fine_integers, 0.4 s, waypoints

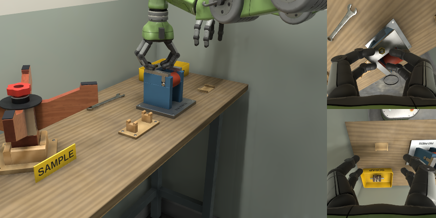R 441 -233 186, 0 0 -100, 1 100 0, 99, tips 19 -58 146, 18 58 147, -18 57 147, -18 -57 147. L 511 0 125, 0 0 -100, -69 -72 0, 28, tips 18 23 132, 18 -21 131, -18 -18 130, -18 18 130. Base. Camera -32 922 447, 45 -80 -39, -87 -50 3
44071,-23256,18631,-212,-31385,-3,9911,1882,-5751,14619,1842,5760,14685,-1842,5746,14669,-1842,-5736,14666,51116,-9,12495,29133,-11707,-42,2809,1840,2278,13174,1842,-2131,13099,-1842,-1805,13000,-1842,1778,13033,0,0,0

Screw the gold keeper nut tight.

44053,-23262,18633,-212,-31388,19,9883,1880,-5810,14624,1842,5734,14687,-1842,5735,14667,-1842,-5725,14665,51170,17,12727,29140,-11701,-40,3333,1840,2667,13049,1842,-2656,13030,-1842,-2684,13046,-1842,2677,13053,7,-11,-4
